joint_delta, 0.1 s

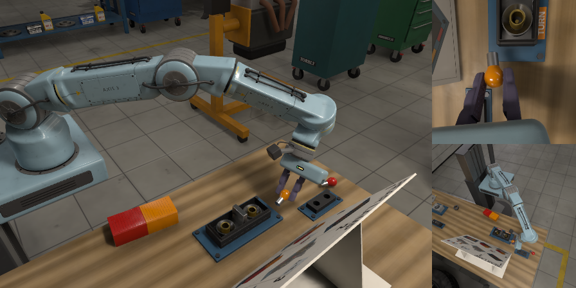R joints 43 73 -1 40 -61 109 -84, 471 -507 60, -56 -9 -83, -18 98 1, 24. Torso joints 511. Base. Camera 2 -877 606, 49 66 -58, 80 -60 -1

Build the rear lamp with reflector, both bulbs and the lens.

R531504509459559563585476
